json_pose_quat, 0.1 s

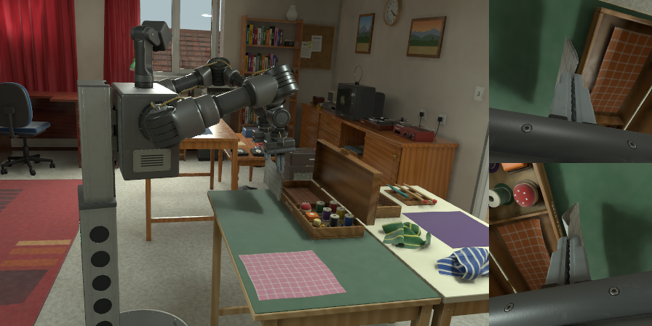R 558 -60 184, 11 -2 -99, -98 16 -11, 2. L 592 133 185, 11 -2 -99, 98 -17 11, 2. Base. Camera -172 -1456 642, 37 89 -27, 93 -37 5
{"right": {"position": [0.558, -0.060, 0.184], "rotation": [0.035, -0.646, 0.761, -0.044], "gripper": 0.002}, "left": {"position": [0.592, 0.133, 0.185], "rotation": [0.043, 0.763, 0.644, 0.038], "gripper": 0.002}, "base": [0.000, 0.000, 0.000]}

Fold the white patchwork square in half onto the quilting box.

{"right": {"position": [0.603, -0.043, 0.184], "rotation": [0.077, -0.643, 0.757, -0.090], "gripper": 0.005}, "left": {"position": [0.636, 0.150, 0.184], "rotation": [0.088, 0.758, 0.641, 0.080], "gripper": 0.005}}
